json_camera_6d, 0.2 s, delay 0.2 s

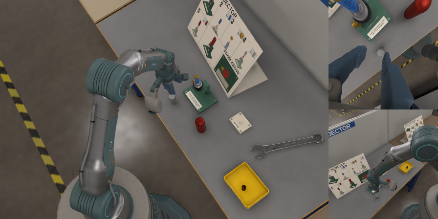R 32 -79 1741, 17 40 90, -46 84 -29, 43. Base. Camera 1680, -16 -41 -90
{"arm": {"position": [0.032, -0.079, 1.741], "rotation": [0.872, 0.366, -0.326, -0.461, 0.838, -0.291], "gripper": 0.043}, "base": [0.000, 0.000, 0.000]}

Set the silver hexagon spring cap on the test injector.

{"arm": {"position": [0.016, -0.051, 1.794], "rotation": [0.733, 0.564, -0.381, -0.662, 0.721, -0.205], "gripper": 0.043}, "base": [0.000, 0.000, 0.000]}
